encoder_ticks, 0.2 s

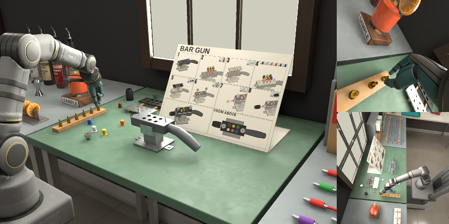R joints -15 21 5 95 10 28 -19, 541 201 827, 0 0 -100, 87 50 0, 6, tips 13 26 105, 13 53 105, 5 36 63. Torso joints 366. Base. Camera -268 -822 1284, 72 59 -37, 62 -78 -5
1877,2285,2103,3128,2165,2372,1837,6,13,26,105,13,53,105,5,36,63,366,0,0,2048

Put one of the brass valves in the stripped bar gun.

1879,2290,2105,3133,2167,2362,1833,0,13,30,105,13,48,105,5,37,62,366,0,0,2048
